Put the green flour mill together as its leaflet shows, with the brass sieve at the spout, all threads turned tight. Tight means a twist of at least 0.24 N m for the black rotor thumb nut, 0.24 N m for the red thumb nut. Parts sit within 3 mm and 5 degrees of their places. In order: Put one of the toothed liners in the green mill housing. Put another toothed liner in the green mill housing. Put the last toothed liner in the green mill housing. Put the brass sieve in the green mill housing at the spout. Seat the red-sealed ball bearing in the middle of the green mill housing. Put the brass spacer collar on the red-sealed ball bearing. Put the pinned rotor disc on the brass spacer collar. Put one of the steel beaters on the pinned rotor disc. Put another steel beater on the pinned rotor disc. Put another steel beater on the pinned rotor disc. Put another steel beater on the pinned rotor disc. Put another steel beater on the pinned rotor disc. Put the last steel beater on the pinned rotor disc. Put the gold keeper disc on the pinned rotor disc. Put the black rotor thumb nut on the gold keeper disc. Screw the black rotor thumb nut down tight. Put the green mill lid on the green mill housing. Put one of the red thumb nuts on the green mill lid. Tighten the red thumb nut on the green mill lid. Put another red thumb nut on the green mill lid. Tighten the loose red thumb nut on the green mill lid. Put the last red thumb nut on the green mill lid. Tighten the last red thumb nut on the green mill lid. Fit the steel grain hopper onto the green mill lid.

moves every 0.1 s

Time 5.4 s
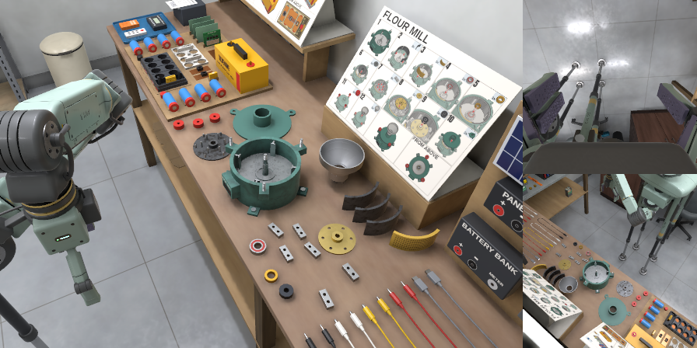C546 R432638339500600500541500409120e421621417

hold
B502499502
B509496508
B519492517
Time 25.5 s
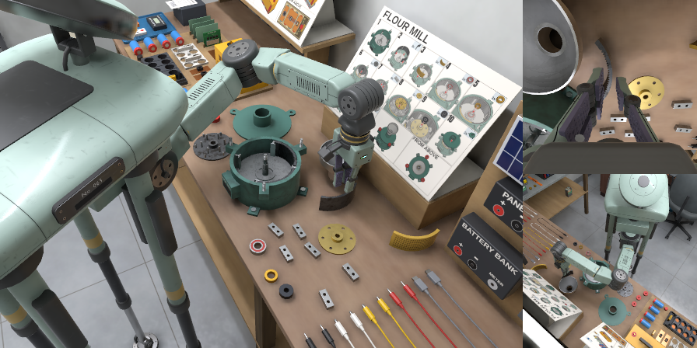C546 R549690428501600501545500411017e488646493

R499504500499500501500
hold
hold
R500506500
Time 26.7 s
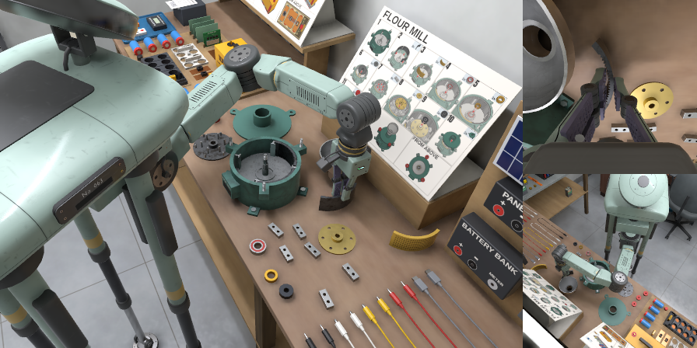C546 R549698428500600500544500410010e488650494

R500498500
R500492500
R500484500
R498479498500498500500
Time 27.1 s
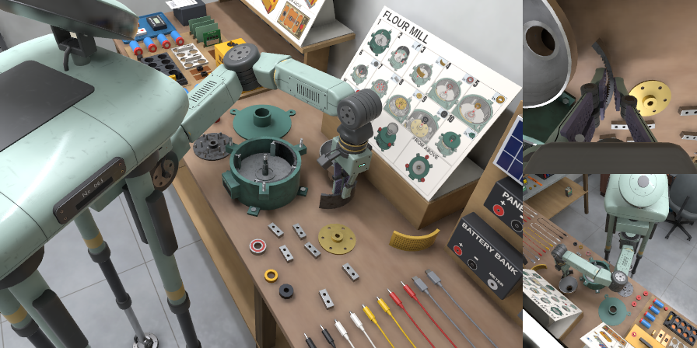C546 R549695428500600500544500410010e488649493

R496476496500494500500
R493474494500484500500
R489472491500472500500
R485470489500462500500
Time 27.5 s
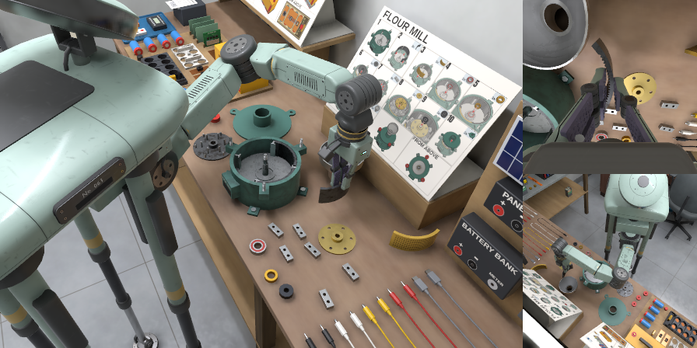C546 R546685426500600500559500420010e486641492

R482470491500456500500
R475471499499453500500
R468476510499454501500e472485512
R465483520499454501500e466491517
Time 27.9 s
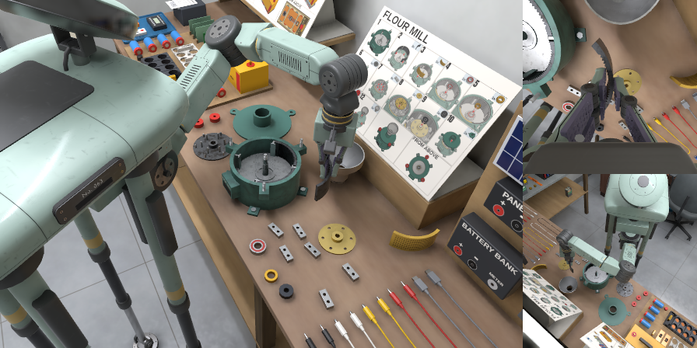C546 R535672425501600500598499480010e478630493

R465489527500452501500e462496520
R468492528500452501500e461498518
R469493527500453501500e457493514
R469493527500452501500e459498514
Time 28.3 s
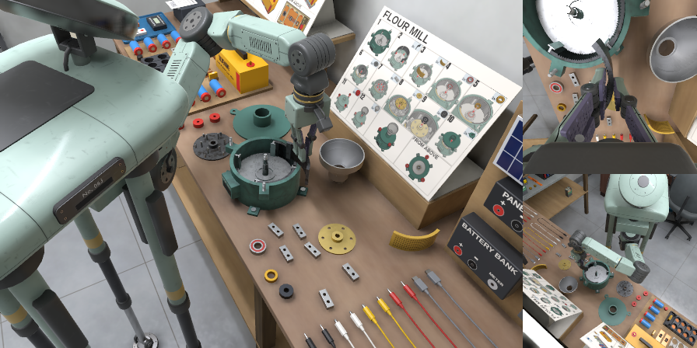C546 R521668436500600500587500549010e460628500

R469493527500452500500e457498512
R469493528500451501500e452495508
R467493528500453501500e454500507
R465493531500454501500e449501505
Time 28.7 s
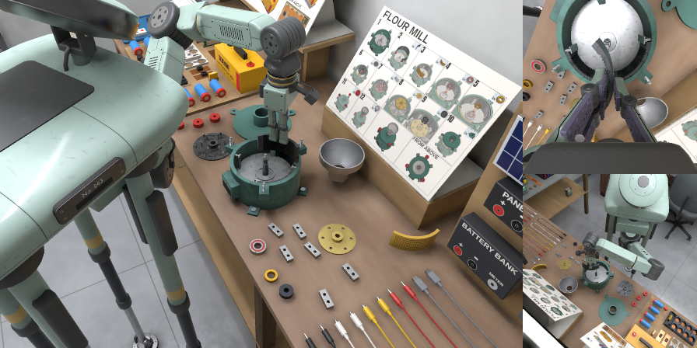C546 R507665448501600500534500594010e440627505

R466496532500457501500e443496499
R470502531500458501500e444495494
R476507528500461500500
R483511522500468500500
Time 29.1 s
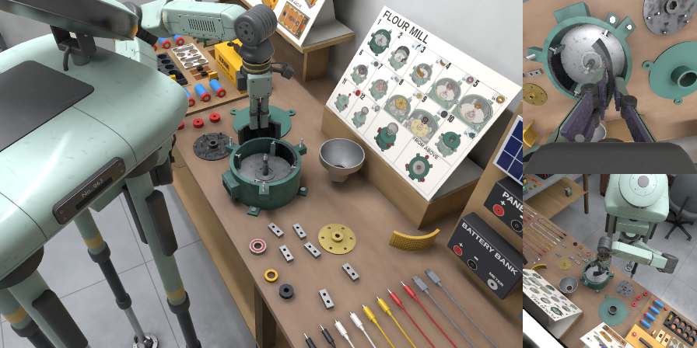C546 R495666461500600500472500596010e417626503

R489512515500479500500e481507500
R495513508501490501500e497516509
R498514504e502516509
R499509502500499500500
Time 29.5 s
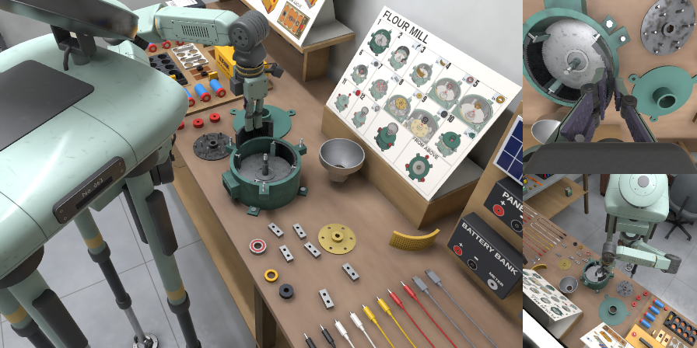C546 R492672466500600500454500589010e413631505

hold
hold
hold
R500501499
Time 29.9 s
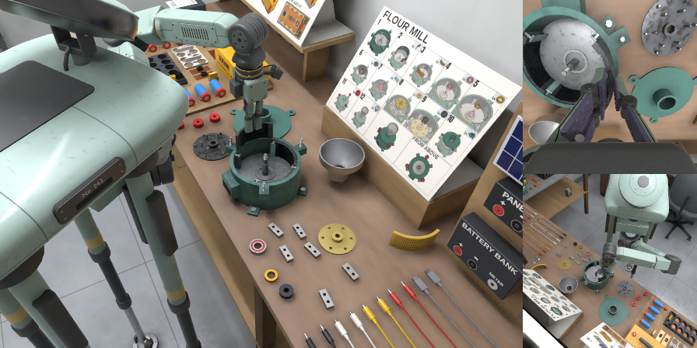C546 R492673466500600500453500588010e412632505

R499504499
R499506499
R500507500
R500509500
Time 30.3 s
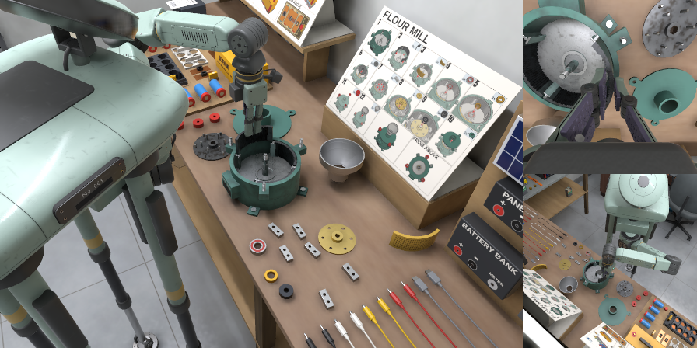C546 R491676465500600500453500588010e412632505

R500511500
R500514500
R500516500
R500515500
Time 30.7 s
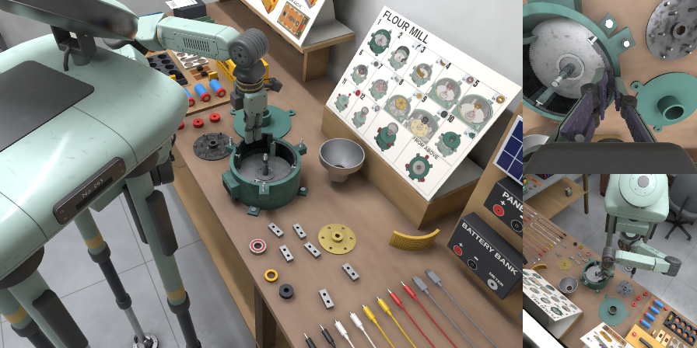C546 R491682466500600500453500588010e412635506

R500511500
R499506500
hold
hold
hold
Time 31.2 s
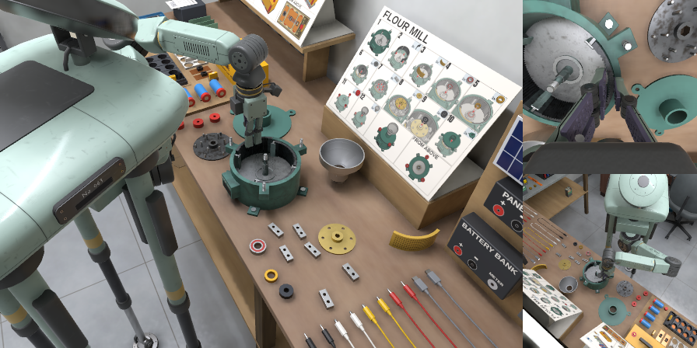C546 R491685466500600500453500588010e411636507

R500500500500500500510
R500500500500500500508
hold
hold
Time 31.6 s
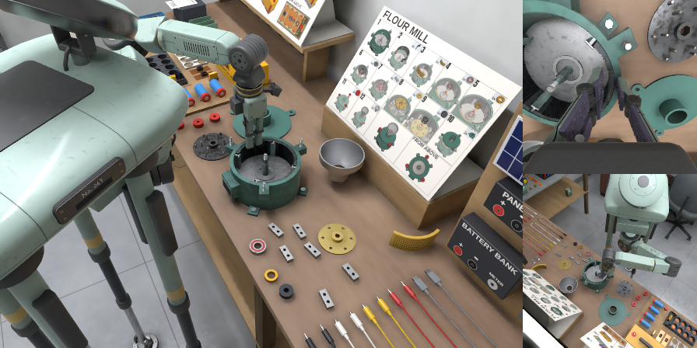C546 R491685465500600500453500588018e411636507

R500495500
R500488500
R502482499500501500506
R504481497500502501500
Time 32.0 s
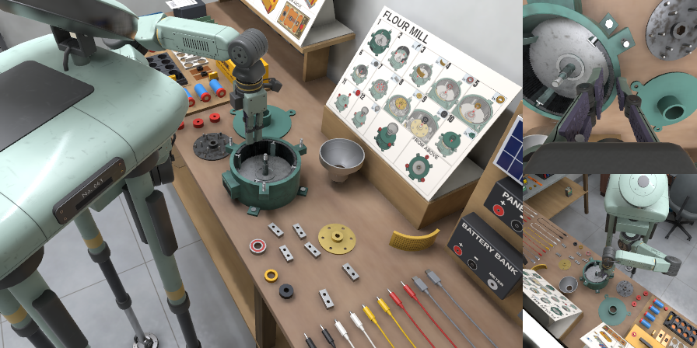C546 R491681465500600500454500589018e412634506

R511485492500508500500
R520493485500517500500
R530501478500527500500
R538504472500537500500
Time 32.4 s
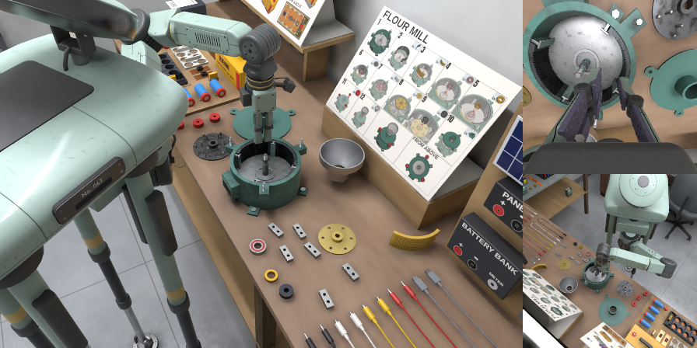C546 R500677459500600500476500597024e425632507

R541505470500543500500e567511504
R541505469500546500500e568514500
R540505470500547499500e564516495
R539504471500548499500
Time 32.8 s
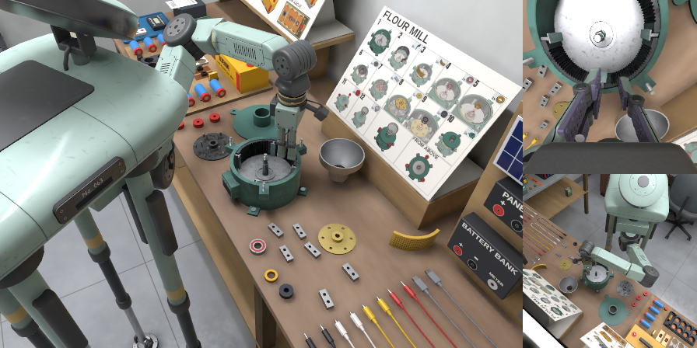C546 R517679446499600500541500591024e453637507

R537504473500547499500
R536504474500547499500
R534504475500546499500e538501482
R534504475500546499500e536499479
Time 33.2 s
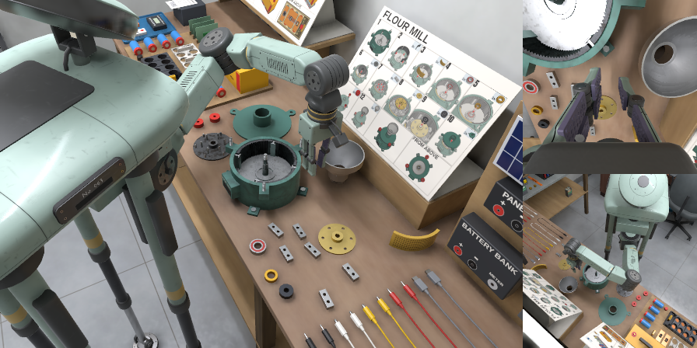C546 R532681435499600500590500543024e474642500

R535503474500547499500e538506478
R535504474500547499500e534502476
R535504474500547499500e531498474
R535503474500547499500e531503473
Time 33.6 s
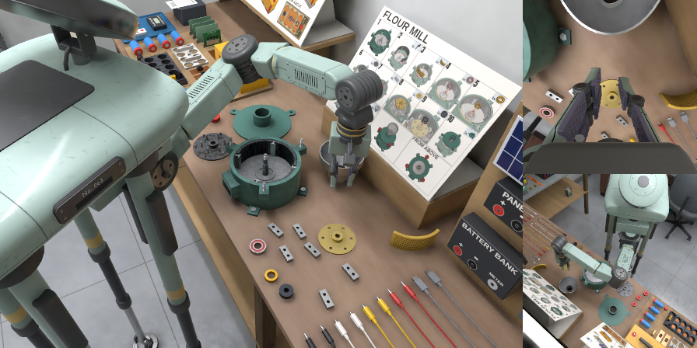C546 R547682424500600501597500476024e490642489

R537504474499548500500
R537505474500547500500e529504469
R539505472500547499500e526497465
R541504469500547498500e526498461
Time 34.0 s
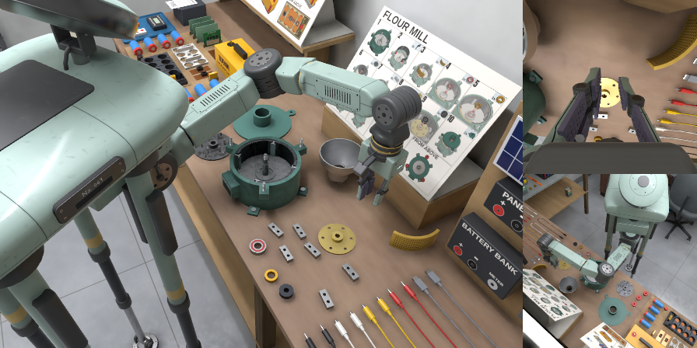C546 R563684412499600500558501419024e503644475

R542504469499545499500e527506458
R541504470499542499500
R536505475500534498500
R527506481500524498500
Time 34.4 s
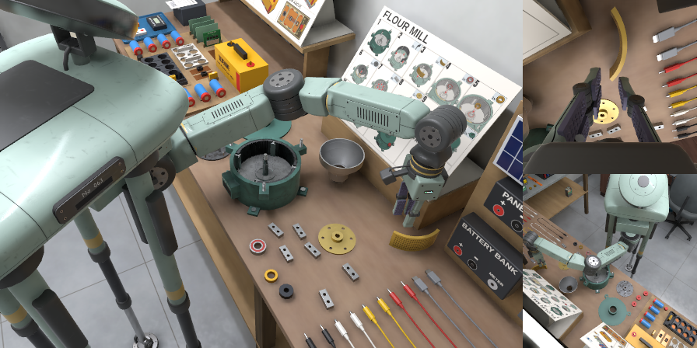C546 R580686399499600500501500400024e514646456

R516509490500514499500
R508513496
R503511499
R501505500
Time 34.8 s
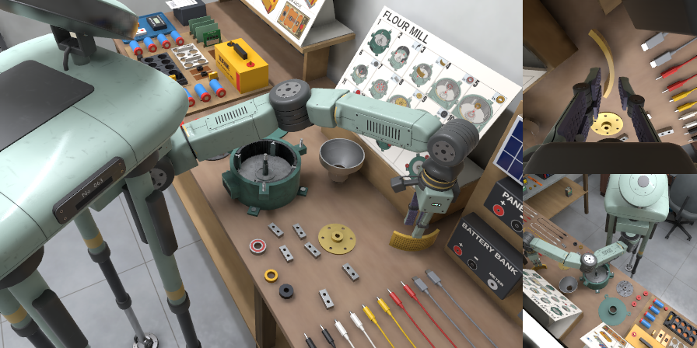C546 R584690396499600500488500401024e516649451

hold
hold
R500507499500500499500
R500513498
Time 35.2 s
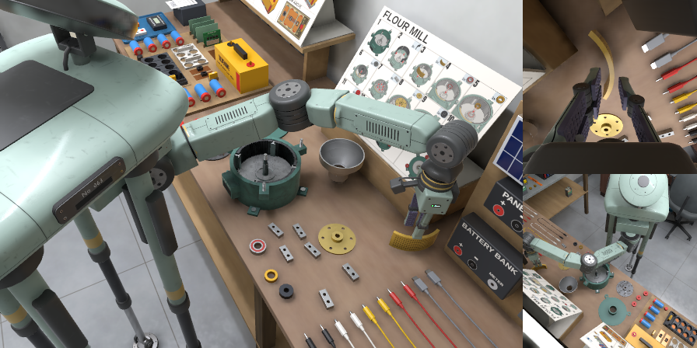C546 R584692396500600500488500401024e516649452

R500517499
R500515500500500500476
R500509500
R500503500
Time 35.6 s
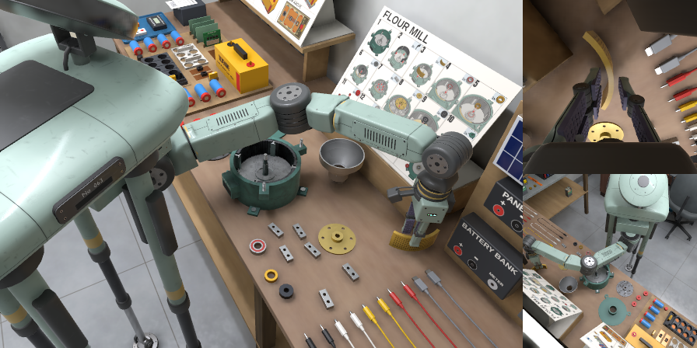C546 R585698396500600500488500401024e516652453

hold
hold
hold
hold
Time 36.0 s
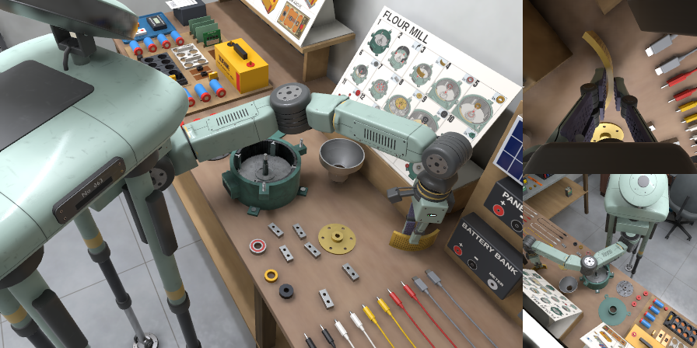C546 R585698396501600500488500401010e516652453

hold
R500499500
R500492500
R499483500
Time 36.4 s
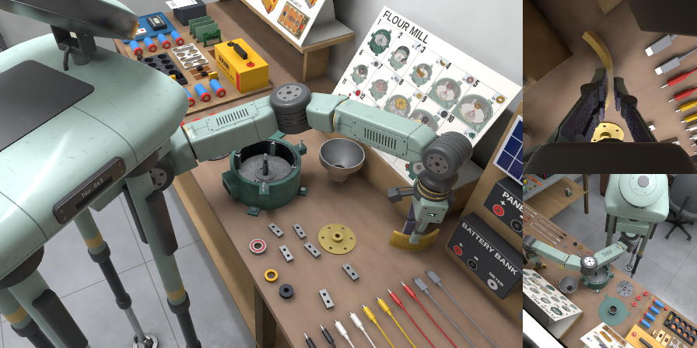C546 R585697396500600500488500401010e516652453

R495480502500498500500
R491481504500493500500
R483484509500481500500
R475485512500469500500
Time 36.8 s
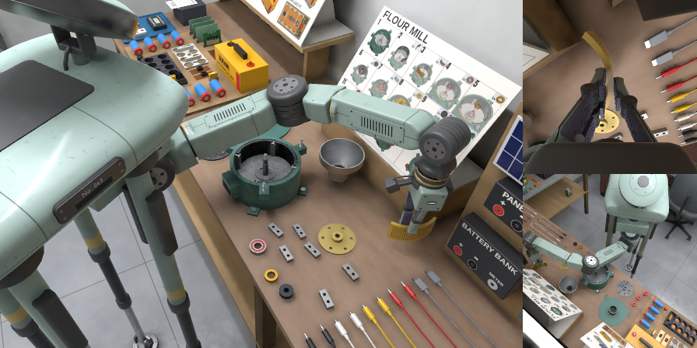C546 R582690397501600500497500400010e514647456

R469487514500460500500
R466488515499454501500
R466488516499452501500
R467488516499452501500
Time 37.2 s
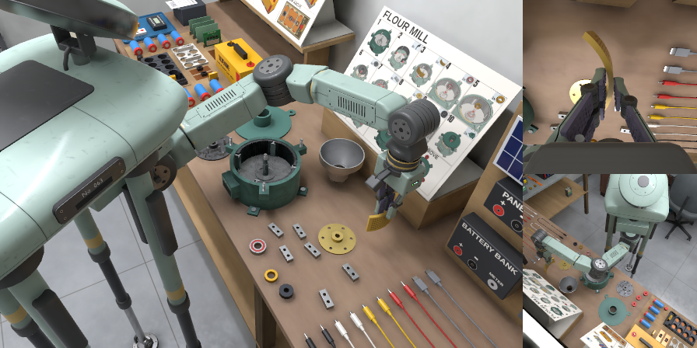C546 R566683404501600500562499422010e506642469

R469489514500452501500
R470489514500451501500
R471489513500451501500
R471489513499450501500
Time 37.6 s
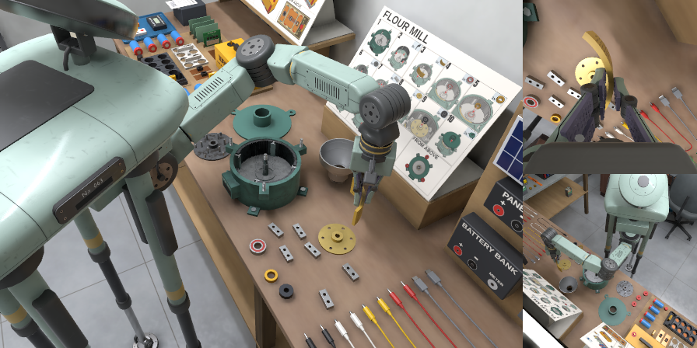C546 R553679410501600501598499482010e496634478

R471490513499452501500e479492518
R472490513500452501500e480495517
R472490513500452501500e481498517
R471489513500451501500e478494516
